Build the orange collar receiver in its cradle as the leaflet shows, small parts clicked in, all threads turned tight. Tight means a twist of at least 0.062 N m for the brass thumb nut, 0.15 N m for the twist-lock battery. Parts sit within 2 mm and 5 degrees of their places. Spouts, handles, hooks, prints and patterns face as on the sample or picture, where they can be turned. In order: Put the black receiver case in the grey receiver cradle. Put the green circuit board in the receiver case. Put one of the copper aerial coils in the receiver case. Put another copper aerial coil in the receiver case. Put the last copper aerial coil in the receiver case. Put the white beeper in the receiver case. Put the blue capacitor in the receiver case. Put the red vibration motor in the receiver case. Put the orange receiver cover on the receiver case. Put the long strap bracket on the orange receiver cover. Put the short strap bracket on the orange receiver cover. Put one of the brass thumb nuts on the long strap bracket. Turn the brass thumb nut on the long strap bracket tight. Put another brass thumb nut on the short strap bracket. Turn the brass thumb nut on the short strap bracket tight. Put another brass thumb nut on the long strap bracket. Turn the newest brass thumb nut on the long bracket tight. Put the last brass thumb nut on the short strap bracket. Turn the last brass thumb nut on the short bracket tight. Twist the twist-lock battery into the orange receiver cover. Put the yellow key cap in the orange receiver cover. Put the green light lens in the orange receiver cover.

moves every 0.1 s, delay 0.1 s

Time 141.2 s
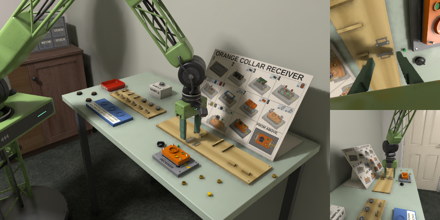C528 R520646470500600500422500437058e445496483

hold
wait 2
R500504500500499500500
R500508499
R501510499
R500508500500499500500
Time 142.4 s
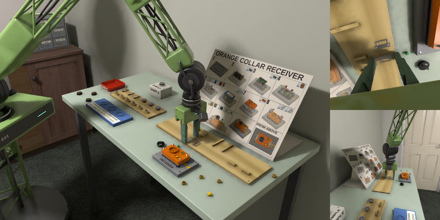C528 R520651470500600500423500436049e448498482

hold
hold
R500501500500500500460
R500501500500500500460
R500501500500500500490
R500501500500500500490
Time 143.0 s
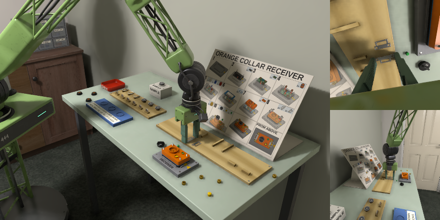C528 R520651470500600500423500436046e448498482

R500501500500500500490
R500501500500500500490
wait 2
R500494500
R499485499
R495473495
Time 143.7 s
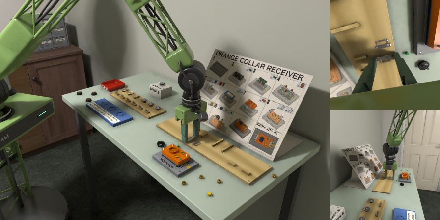C528 R520650470500600500423500436046e447498482

R490467489
R480473479
R470486470500501500500
R467496466
R469499468500501501500
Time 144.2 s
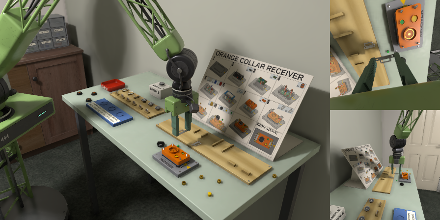C528 R510638459501600500423500437046e437488478

R476503474500501501500
R483506481
R489506489
R494506494
R498505497
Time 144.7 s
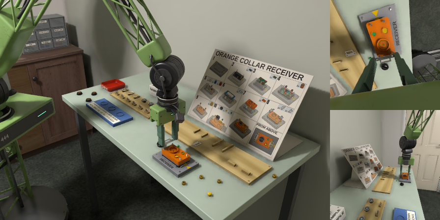C528 R500640449500600500422500437046e432485470

hold
R500501500
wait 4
R500501501
R500504501
R500506500
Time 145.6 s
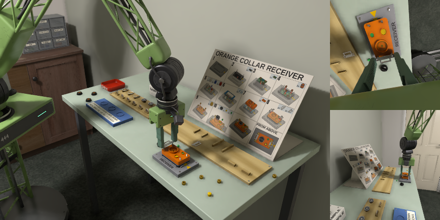C528 R499641448500600500422500437046e432486469

R500506499
R499505500
R500506500
R500505500
hold
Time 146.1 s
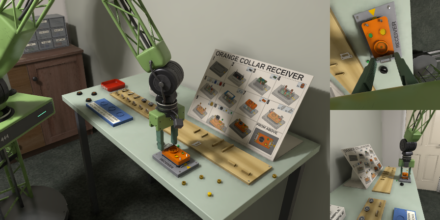C528 R499644448500600500422500437046e434488469

R500500500
hold
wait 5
R500500500500500500510
R500499500500500500505
hold
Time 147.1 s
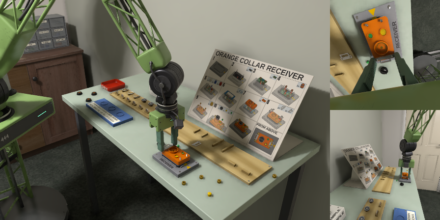C528 R499644448500600500422500437050e434488469

hold
hold
hold
hold
hold
hold
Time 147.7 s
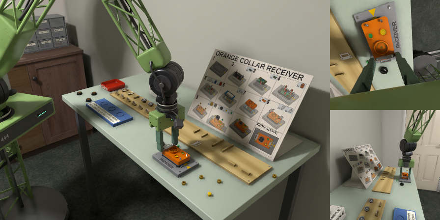C528 R499644448500600500422500437051e434488469

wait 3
R500494500
R501487501
R510482506
R521483512500500500497
R534489518
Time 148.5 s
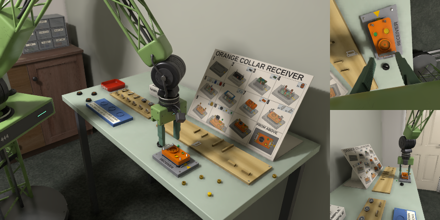C528 R502639450500600500422500437051e432486470

R542496523
R544506524
R539511522
R527517515
R516521508
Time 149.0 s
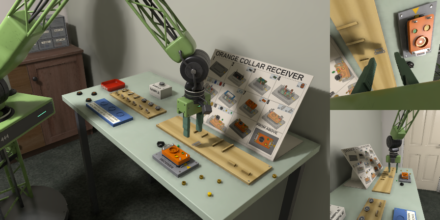C528 R523640461500600500422500437048e442493478

R506518503
R502512501
R500506500
R500504499
hold
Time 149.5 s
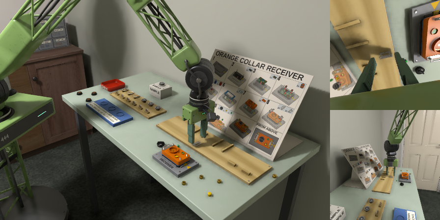C528 R526647463500600500422500437048e448499478

hold
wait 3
R500504500
R500508500
R500509500
R500507500
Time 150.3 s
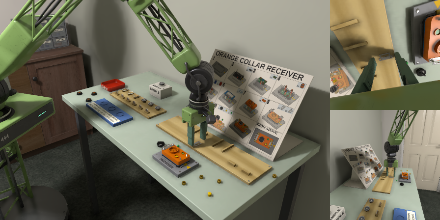C528 R525649462500600500422500437048e449500478

R500505500
R500504500500500500490
R500503500
R500503500
R500503500
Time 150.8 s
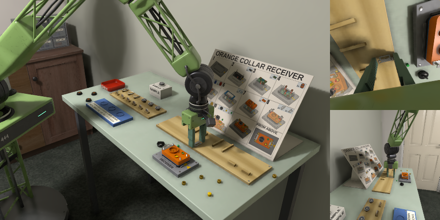C528 R525652462500600500422500437038e450502478

hold
R500501500500500500462
hold
hold
hold
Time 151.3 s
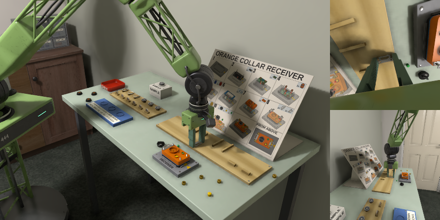C528 R525652462500600500422500437036e450502478

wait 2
R500494500
R499485499
R497472494
R494466485
R487473470
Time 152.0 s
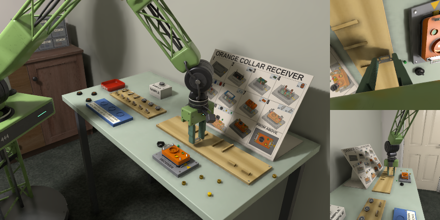C528 R525646461500600500422500437036e447498478

R482487458
R480496452
R481499455500501500500
R484503463
R488506472
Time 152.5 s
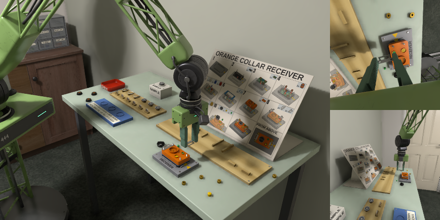C528 R516638441500600500422501438036e438493466

R493507483
R497507491
R499505497
R500503499
hold
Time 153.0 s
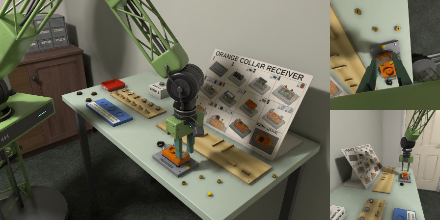C528 R512641432500600500422500438036e438494460

hold
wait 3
R500502500
R500504500
R500505501
R500505501
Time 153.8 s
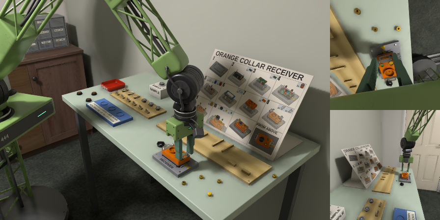C528 R512642432500600500422500438036e438495460

R500506500
R500507500
R500506500
hold
hold
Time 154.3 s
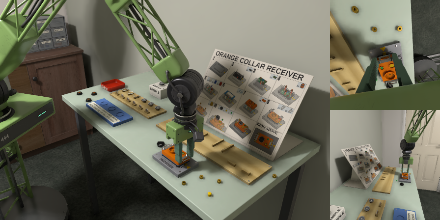C528 R512645432500600500422500438036e440496460

hold
R500500500500500500510
R500499500500500501505
hold
hold
hold
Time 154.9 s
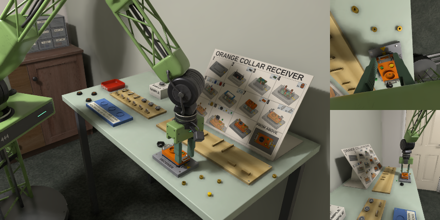C528 R512645432499600500422500438041e440496460

hold
R500494500
R501487499500499500500
R508483492500495499500
R517485483500490499482
R524496476500485500500
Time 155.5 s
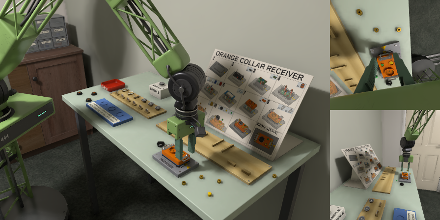C528 R514640431500600500424500435041e438494460

R526507474500484500500
R521519480500488500500
R511524488500493500500
R505521495
R502515498500499500500
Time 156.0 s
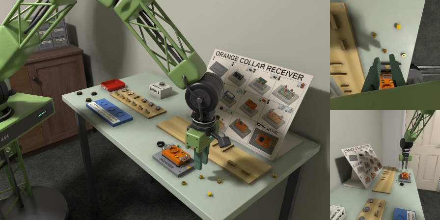C528 R524645420500600500440500420023e445504453

R500508500
hold
R500501500
hold
R500501500
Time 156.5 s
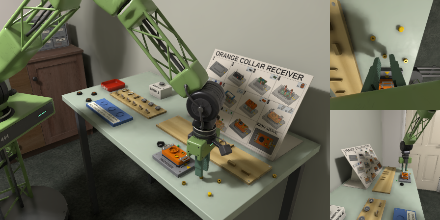C528 R525649420500600500441500419023e447507452

hold
hold
R500505500
R500509501
R500511501
R500509500
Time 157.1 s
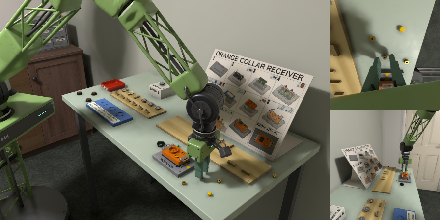C528 R525651420500600500441500419023e448508452

R500506499
R500503500
R500501500
R500501500500500499477
hold
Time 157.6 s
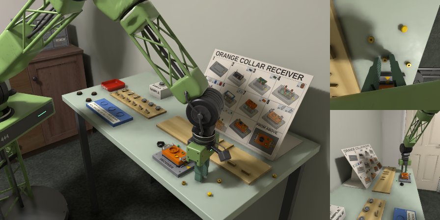C528 R525654420500600500441500419023e449510451

hold
hold
hold
hold
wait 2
R500496500
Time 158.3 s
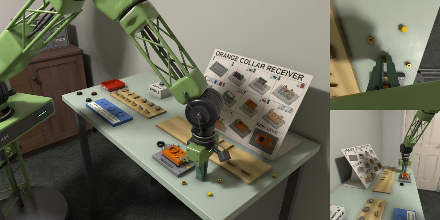C528 R525654420500600500441501420010e448510451

R500490500
R499477501
R496467504500499500500
R485466513500498501500
R474474523500496501500
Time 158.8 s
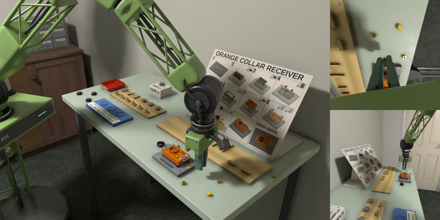C528 R523644421501600500441501419010e445504453

R465485530500495500500
R461494534500495500500
R462500534500495501500
R464501531500495501500
R471503524500496500500
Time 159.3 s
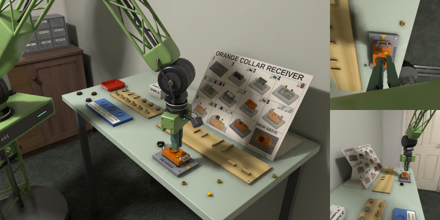C528 R504638438500600500449500414010e433489463

R479505518500497500500
R488508511
R493507506501499501500
R497505502
R500503500500500500500
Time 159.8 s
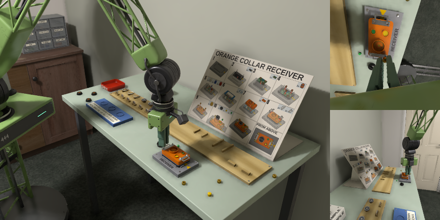C528 R496641445500600500453500412010e430485467

hold
hold
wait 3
R500503500
R500507500
R500507500
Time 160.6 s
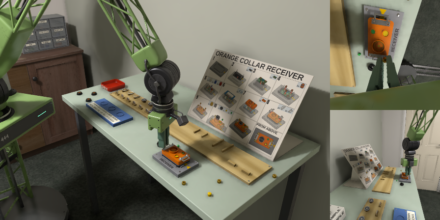C528 R496643445500600500452500412010e431486467

R500504500
hold
hold
R500501500500516500500
R500501500500533500500
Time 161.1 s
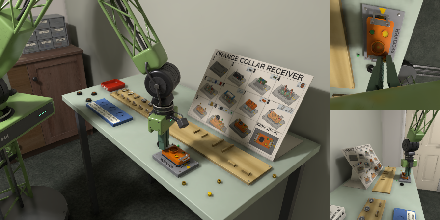C528 R496644445500600500450500413010e432487467

R500501500500539500500
R500501500500540499500
R500501500500540499500
R500501500500540500500
R500501500500540500500
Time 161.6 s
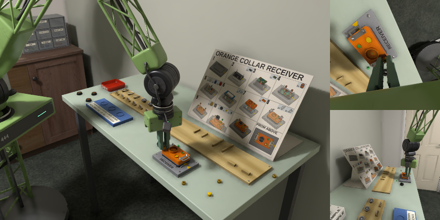C528 R496644445500600500405500468010e432487467

R500501500500540500500
R499501500500540500500
R499501500500540500500
R499501500500540500500
R499501500500540501500
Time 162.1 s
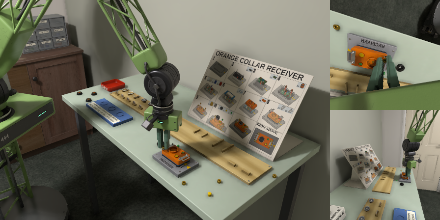C528 R496644445501600500409501541010e432487467

R499501500500540501500
R499501500500539500500
R499501500500539500500
R499501500500540501500
R499501500500540501500
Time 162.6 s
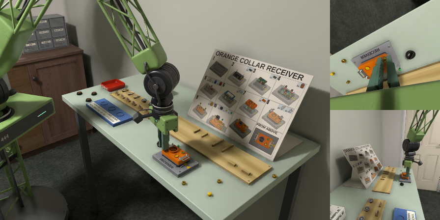C528 R496644445501600500461500592010e432487467

R499501500500540500500
R499501500500540500500
R499501500500540501500
R499501500501539501500
R499501500500539501500
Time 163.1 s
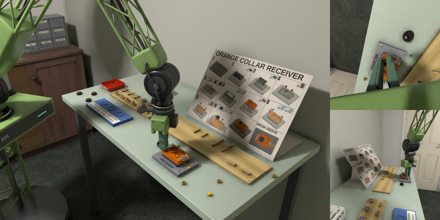C528 R496644445500600500534500594010e432487467

R499501500500540501500
R499501501500540500500
R499501501500540500500
R499501501500540501500
R499501500501540501500
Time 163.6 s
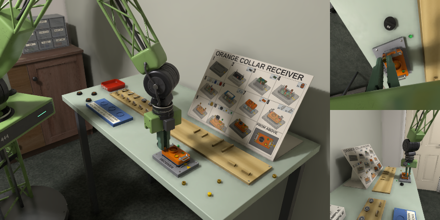C528 R496644445501600500589499546010e432487467

R499501501500539501500
R499501501500539501500
R499501501500540500500
R499501501501540500500
R500501501501540501500
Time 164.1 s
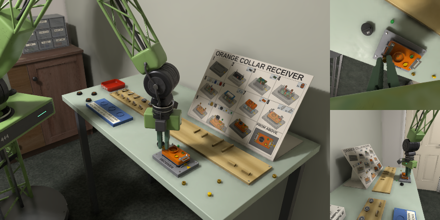C528 R496644445501600500597499474010e432487467

R500501501501540501500
R500501501500539500500
R499501501500539500500
R499501501500540501500
R499501501501540501500
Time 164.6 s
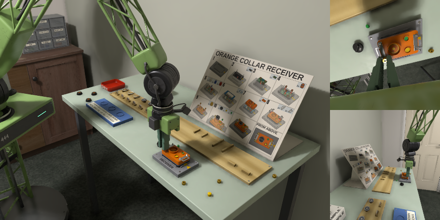C528 R496644445501600500554499416010e432487467

R500501501501540500500
R500501501500540500500
R500501501500537501500
R500501501501523500500
hold
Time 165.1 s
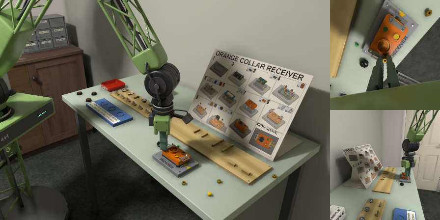C528 R496644445500600500486500401010e432487467

R499501500500501500500
hold
hold
R500500501500499501510
R500499501500498501506
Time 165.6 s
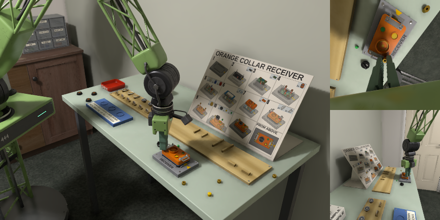C528 R496644445500600500483500401010e432487467

R500497500500488500500
R500496499500477500500
R500497500500468500500
R500499500500462500500
R500500500500460500500
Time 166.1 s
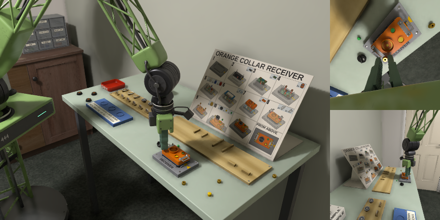C528 R496643445500600500521500402016e432486467

R500500500500460500500
R500500500500459500500
R500500500500459500500
R500500500500459500500
R500500500500459500500
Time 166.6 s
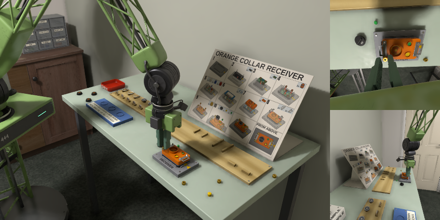C528 R496643445500600500583500444016e431486467

R500500500500460500500
R500500500500460501500
R500500500500459501500
R500500500500459500500
R500500500500459500500
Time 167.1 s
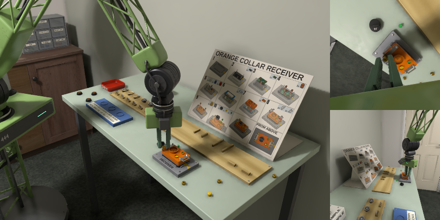C528 R496643445500600500599500516016e432486467

R500500500500459500500
R500500500500460500500
R500500500500460500500
R500500500500459500500
R500500500500459500500
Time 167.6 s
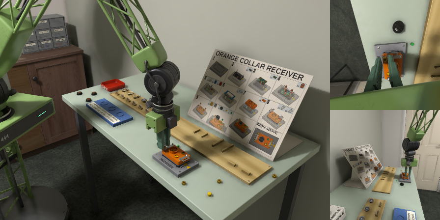C528 R496643445500600500560500580016e431486467

R500500500500459500500
R500500500500459500500
R500500500500460500500
R500500500500460500500
R500500500500459500500
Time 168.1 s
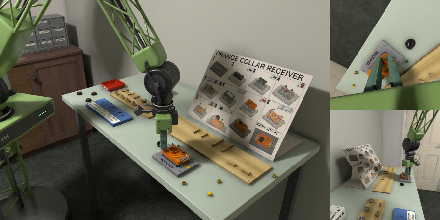C528 R496643445500600500489500599016e431486467

R500500500500459500500
R500500500500459500500
R500500500500459500500
R500500500500459500500
R500500500500460500500
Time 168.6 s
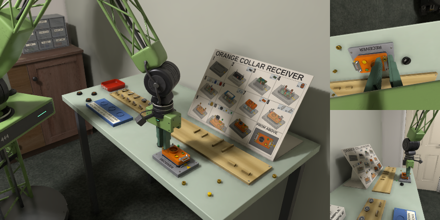C528 R496643445500600500423500564016e431486467

R500500500500460500500
R500500500500459500500
R500500500500459500500
R500500500500459500500
R500500500500459500500
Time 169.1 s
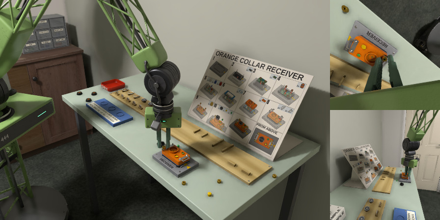C528 R496643445500600500400500493016e431486467

R500500500500459500500
R500500500500460500500
R500501500500461500500
R500502500500465500500
R500504500500472500500
